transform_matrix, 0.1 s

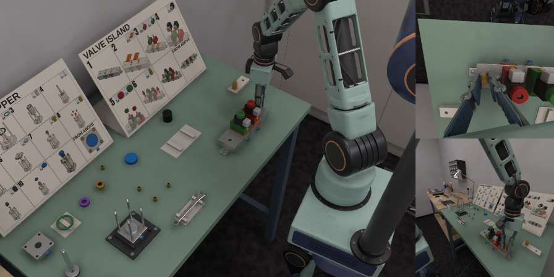R 363 -275 56, 0 0 -100, -17 99 0, 17. Base. Camera 8 765 1115, 31 -59 -75, -89 -46 0
matrix: -0.986 -0.166 -0.003 0.363 -0.166 0.986 -0.002 -0.275 0.003 -0.001 -1.000 0.056; gripper: 0.017
base: 0.000 0.000 0.000

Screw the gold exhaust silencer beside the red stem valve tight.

matrix: -0.986 -0.167 -0.003 0.363 -0.167 0.986 -0.001 -0.276 0.003 -0.001 -1.000 0.056; gripper: 0.031
